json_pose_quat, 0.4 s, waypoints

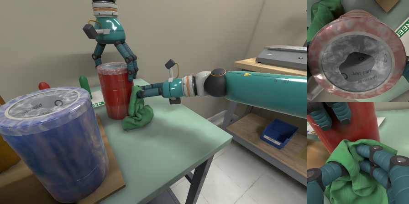R 571 31 86, 34 90 -26, 88 -40 -25, 0, tips 0 -10 144, 12 5 145, -12 5 145. L 589 103 147, 0 -1 -100, 37 93 -1, 98, tips 0 57 145, 12 -58 146, -12 -57 146. Base. Head -2 30. Camera 198 -3 264, 87 -3 -50, -3 -100 0
{"right": {"position": [0.571, 0.031, 0.086], "rotation": [0.407, -0.705, -0.366, -0.450], "gripper": 0.000, "thumb": [0.000, -0.010, 0.144], "index": [0.012, 0.005, 0.145], "middle": [-0.012, 0.005, 0.145]}, "left": {"position": [0.589, 0.103, 0.147], "rotation": [0.000, 0.190, 0.982, -0.004], "gripper": 0.098, "thumb": [0.000, 0.057, 0.145], "index": [0.012, -0.058, 0.146], "middle": [-0.012, -0.057, 0.146]}, "base": [0.000, 0.000, 0.000], "head": [-0.035, 0.523]}

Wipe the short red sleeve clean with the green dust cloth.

{"right": {"position": [0.571, 0.036, 0.109], "rotation": [0.408, -0.705, -0.366, -0.450], "thumb": [0.000, 0.017, 0.128], "index": [0.012, -0.015, 0.134], "middle": [-0.012, -0.016, 0.134]}, "left": {"position": [0.590, 0.102, 0.145], "rotation": [-0.002, -0.185, 0.983, -0.004], "gripper": 0.083, "thumb": [0.000, 0.021, 0.143], "index": [0.012, -0.027, 0.146], "middle": [-0.012, -0.027, 0.145]}}
